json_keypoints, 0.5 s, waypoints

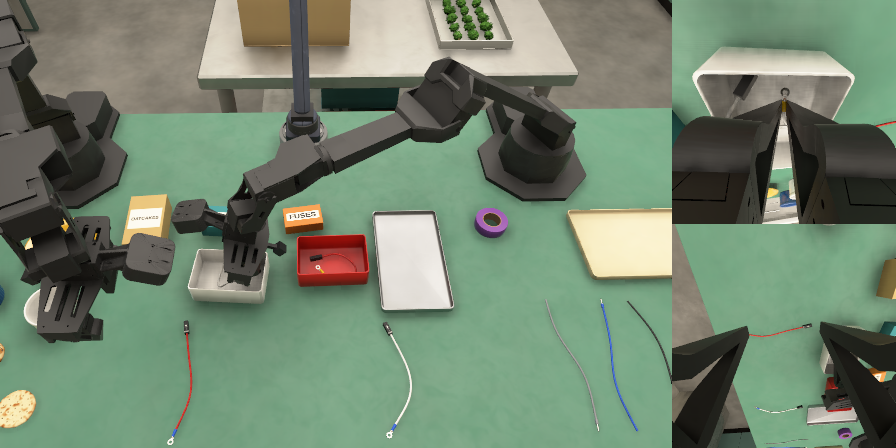R 476 -243 166, -4 -2 -100, -100 -2 4, 65. L 340 -104 25, 12 -26 -96, 99 -6 14, 3. Camera 793 36 736, -62 3 -78, 3 100 1
{"right": {"points": [480.2, -240.8, 285.4, 518.3, -242.4, 164.0, 433.4, -243.8, 167.1]}, "left": {"points": [326.6, -72.4, 140.3, 351.8, -104.6, 26.9, 328.9, -103.1, 23.7]}}

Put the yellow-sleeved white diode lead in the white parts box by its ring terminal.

{"right": {"points": [480.4, -240.7, 285.6, 518.3, -242.4, 164.1, 433.4, -243.8, 167.3]}, "left": {"points": [327.4, -71.4, 136.9, 350.5, -102.1, 22.8, 330.7, -100.8, 20.2]}}
